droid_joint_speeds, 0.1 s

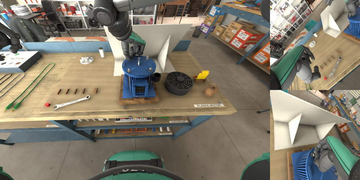R joints 129 11 -108 93 87 -93 115, 513 -2 177, -1 2 -100, 77 -64 -2, 0, tips 11 43 104, 19 50 107, 7 44 63, -10 42 56, -22 41 51. L joints 121 96 -73 129 98 -88 25, 374 324 277, 0 0 -100, -98 18 0, 11, tips 18 -28 107, 17 -66 107, 6 -43 74, -10 -40 66, -21 -39 60. Torso joints 227. Base. Head -2 43. Camera 143 -6 412, 63 -2 -78, -3 -100 0

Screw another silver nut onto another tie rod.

[-0.08, -0.20, 0.00, -0.35, 0.23, -0.33, 0.52, 1.00, -0.008, -0.040, 0.022, -0.011, 0.049, 0.025, 0.000, -0.006, 0.013, -0.001, -0.006, 0.014, 0.000, 0.000, 0.000, 0.01, -0.01, 0.01, 0.03, 0.00, -0.02, 0.03, 0.88, 0.000, 0.000, 0.000, 0.000, 0.000, 0.000, 0.000, 0.000, 0.000, 0.000, 0.000, 0.000, 0.000, 0.000, 0.000, 0.000, 0.000, 0.000, 0.00, 0.00, 0.00]
